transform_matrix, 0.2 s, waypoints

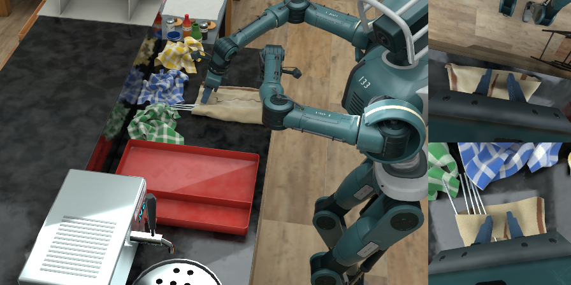R 607 -141 25, 31 0 -95, 0 -100 0, 31. L 391 -133 16, 1 0 -100, 1 100 0, 34. Base. Camera 341 1548 1359, 10 -73 -67, -99 -15 1
right matrix: 0.950 0.000 0.313 0.607 -0.001 -1.000 0.003 -0.141 0.313 -0.003 -0.950 0.025; gripper: 0.031
left matrix: -1.000 0.011 0.006 0.391 0.011 1.000 0.003 -0.133 -0.006 0.003 -1.000 0.016; gripper: 0.034
base: 0.000 0.000 0.000

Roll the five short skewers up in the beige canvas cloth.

right matrix: 0.950 0.000 0.312 0.607 -0.001 -1.000 0.004 -0.141 0.312 -0.004 -0.950 0.025; gripper: 0.026
left matrix: -1.000 0.010 0.007 0.391 0.010 1.000 0.003 -0.133 -0.007 0.003 -1.000 0.016; gripper: 0.030
